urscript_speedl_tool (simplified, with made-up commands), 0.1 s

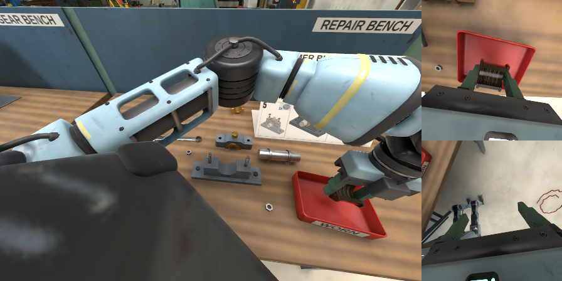R 393 148 -231, 0 100 0, 69 0 -72, 110. L 317 331 139, 0 100 1, 96 0 -28, 51. Base. Head 46 47. Camera 403, 0 73 69, 100 0 0

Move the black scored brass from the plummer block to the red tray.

right: speedl(in_tool([0.000, 0.000, 0.000, 0.00, 0.00, 0.00]), a=5)
right: rq_move(0)
left: speedl(in_tool([0.007, 0.007, 0.005, 0.00, 0.00, 0.00]), a=5)
left: rq_move(160)
set_base([0.000, 0.000, 0.00])
set_head([0.00, 0.00])
